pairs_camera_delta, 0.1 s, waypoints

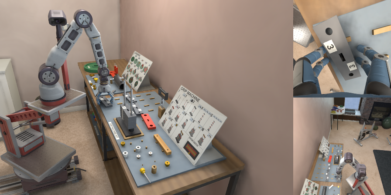R -324 33 1642, -4 90 44, 99 -3 16, 75, tips 18 -45 146, 18 46 147, -18 45 146, -18 -45 146. Base. Camera 798, 4 -90 -44

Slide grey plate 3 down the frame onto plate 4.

position x=+0 y=-1 z=+0 rotation rx=+0.0 ry=+0.0 rz=-0.1 grip=-4 thumb thumb_x=+0 thumb_y=+3 thumb_z=+0 index index_x=+0 index_y=-4 index_z=+0 middle middle_x=+0 middle_y=-4 middle_z=+0 ring ring_x=+0 ring_y=+3 ring_z=+0 | base forward=+0 left=+0 turn_left=+0.1
